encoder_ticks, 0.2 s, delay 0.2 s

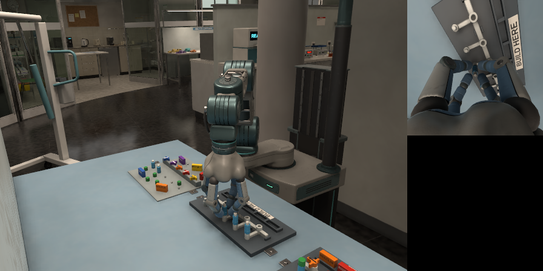R joints 2 -49 24 80 0 76 -67, 519 303 53, 0 0 -100, -39 92 0, 24, tips 0 -22 157, 22 0 158, 0 21 157, -22 0 157. Torso joints 496. Base. Camera 928 917 502, -47 -82 -32, -86 51 -3
2073,1494,2323,2962,2050,2908,1288,24,0,-22,157,22,0,158,0,21,157,-22,0,157,496,0,0,2048

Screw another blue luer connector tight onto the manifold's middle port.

2132,1419,2359,2906,2053,2928,698,18,0,-17,157,17,0,158,0,17,158,-18,0,157,496,0,0,2048
